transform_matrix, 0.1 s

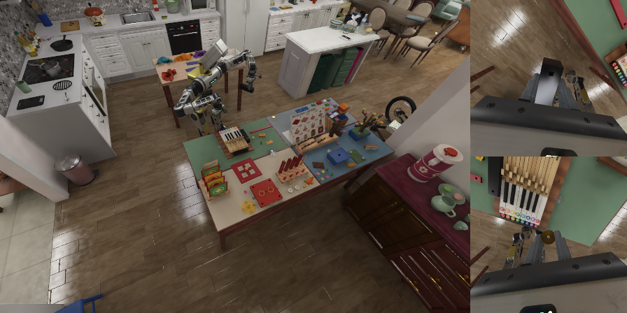R 350 -271 282, 0 0 -100, 0 -100 0, 25. L 352 271 282, 0 0 -100, 1 -100 0, 36. Base. Camera 1092 -1259 1407, -30 52 -80, 85 53 3
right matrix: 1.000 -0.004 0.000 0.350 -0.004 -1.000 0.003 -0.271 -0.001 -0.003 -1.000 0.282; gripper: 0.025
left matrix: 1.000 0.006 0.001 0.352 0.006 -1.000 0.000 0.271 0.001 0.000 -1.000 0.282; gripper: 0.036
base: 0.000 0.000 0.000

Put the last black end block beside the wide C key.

right matrix: 1.000 -0.004 -0.001 0.349 -0.004 -1.000 0.003 -0.272 -0.001 -0.003 -1.000 0.282; gripper: 0.000
left matrix: 1.000 0.006 0.001 0.352 0.006 -1.000 0.001 0.270 0.001 -0.001 -1.000 0.283; gripper: 0.000
base: 0.004 0.000 -0.124
